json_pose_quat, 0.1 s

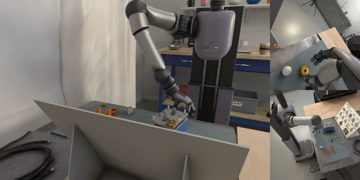R 317 -62 783, -1 0 -100, -20 98 0, 35, tips 13 15 105, 20 63 105, 6 63 105, -8 34 55. Base. Camera 1099 101 1146, -85 -43 -31, -45 89 0
{"arm": {"position": [0.317, -0.062, 0.783], "rotation": [0.003, 0.103, -0.995, -0.001], "gripper": 0.035, "thumb": [0.013, 0.015, 0.105], "index": [0.020, 0.063, 0.105], "middle": [0.006, 0.063, 0.105], "ring": [-0.008, 0.034, 0.055]}, "base": [0.000, 0.000, 0.000]}

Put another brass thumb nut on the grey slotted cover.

{"arm": {"position": [0.317, -0.062, 0.781], "rotation": [0.002, 0.101, -0.995, -0.001]}}
